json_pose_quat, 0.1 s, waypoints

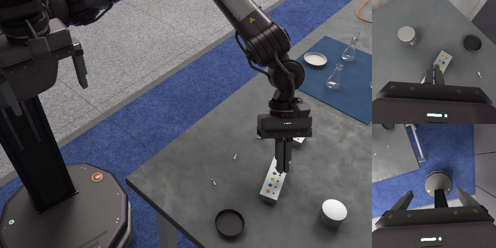R 372 52 294, 0 0 -100, 0 -100 0, 110. L 623 436 52, 48 -31 -82, -54 -84 0, 3. Camera 896 -31 715, -56 40 -72, 58 81 0
{"right": {"position": [0.372, 0.052, 0.294], "rotation": [0.001, 1.000, 0.000, -0.001], "gripper": 0.110}, "left": {"position": [0.623, 0.436, 0.052], "rotation": [0.086, 0.915, -0.269, 0.288], "gripper": 0.003}}

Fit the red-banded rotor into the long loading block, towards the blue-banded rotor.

{"right": {"position": [0.372, 0.051, 0.294], "rotation": [0.000, 1.000, 0.000, 0.000]}, "left": {"position": [0.623, 0.436, 0.048], "rotation": [0.084, 0.916, -0.265, 0.288], "gripper": 0.000}}
